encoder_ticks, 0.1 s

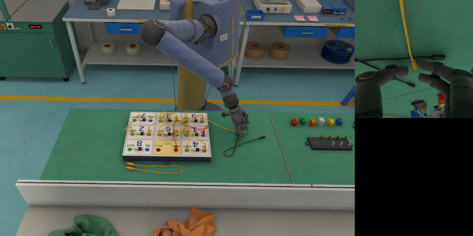R joints -26 117 4 123 -31 7 23, 645 -451 22, 31 29 -90, -42 90 14, 22, tips 0 -23 158, 15 22 160, -15 21 160. Torso joints 554. Base. Camera 1166 -1551 1194, -50 53 -68, 71 70 2
1756,3380,2090,3453,1691,2123,2307,22,0,-23,158,15,22,160,-15,21,160,554,0,0,2048

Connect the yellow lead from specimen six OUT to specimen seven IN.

1742,3377,2092,3444,1697,2120,2298,22,0,-23,158,15,23,160,-15,21,160,554,0,0,2048
